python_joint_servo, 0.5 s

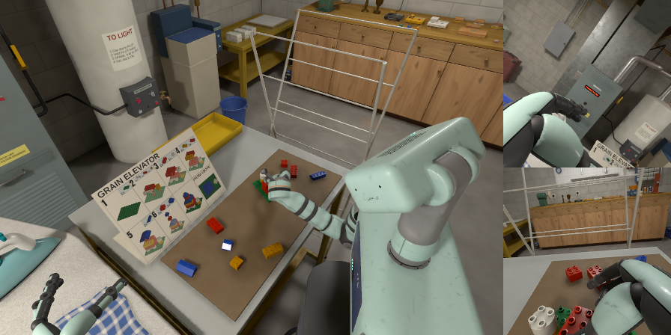R joints 1 9 13 123 -8 -117 162, 354 -495 75, 59 -51 -63, -65 -76 0, 49, tips 13 -3 104, 12 81 105, 5 36 62. L joints 52 85 -16 112 111 -37 97, 509 208 496, 17 -98 -13, -98 -18 3, 81, tips 13 10 103, 18 -89 104, 3 -89 105. Torso joints 263. Base. Camera 228 335 893, 19 -71 -68, -97 -24 -1
right.servo_j([0.021, 0.151, 0.231, 2.142, -0.139, -2.042, 2.826])
right.gripper.move(0.049)
right.move_thumb(0.013, -0.003, 0.104)
right.move_index(0.012, 0.081, 0.105)
right.move_middle(0.005, 0.036, 0.062)
left.servo_j([0.914, 1.487, -0.281, 1.962, 1.945, -0.639, 1.686])
left.gripper.move(0.081)
left.move_thumb(0.013, 0.010, 0.103)
left.move_index(0.018, -0.089, 0.104)
left.move_middle(0.003, -0.089, 0.105)
torso.move(0.263)
base.move(0.000, 0.000, 0.000)

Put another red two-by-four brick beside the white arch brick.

right.servo_j([-0.546, 0.516, 0.443, 2.269, 0.245, -1.313, 2.506])
right.gripper.move(0.055)
right.move_thumb(0.013, -0.007, 0.104)
right.move_index(0.012, 0.085, 0.105)
right.move_middle(0.005, 0.037, 0.061)
left.servo_j([0.914, 1.483, -0.283, 1.959, 1.945, -0.640, 1.683])
